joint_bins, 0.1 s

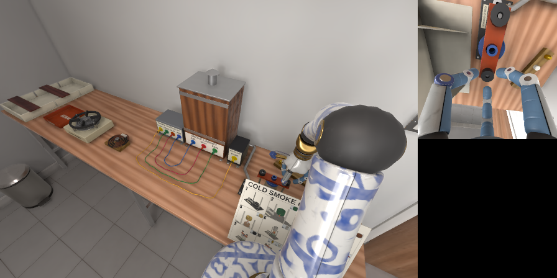R joints 11 22 -11 111 7 48 19, 453 -142 997, 0 1 -100, 70 -71 -1, 38, tips 0 -27 146, 23 14 146, -23 13 146. Torso joints 580. Base. Camera 23 156 1609, 73 4 -69, 6 -100 0

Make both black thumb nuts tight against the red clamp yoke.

131 130 132 128 127 126 111 67 128 128 128 128 128 128 128 128 128 128 128 128 128
